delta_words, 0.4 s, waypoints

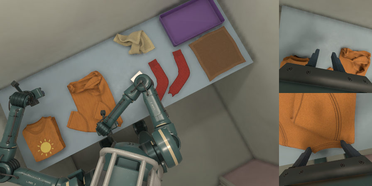R -178 1245 -41, -2 100 0, 90 2 43, 96. L -537 1083 135, -12 97 23, 89 0 45, 40. Base. Camera 2061, 0 99 13, 100 0 0

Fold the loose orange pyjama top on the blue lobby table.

R right 2 up 37 away 3 tipnear 1 open 1 L right 0 B500500500
